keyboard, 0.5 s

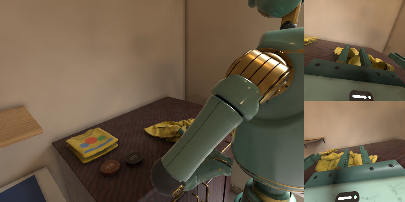R 248 405 811, -82 -25 52, 53 0 85, 33. L 124 406 692, -49 -25 84, 87 -1 50, 33. Base. Camera 487, -2 35 94, 100 6 0

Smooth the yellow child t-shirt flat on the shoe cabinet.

R> d9 r7 s8 L> d8 r6 s9
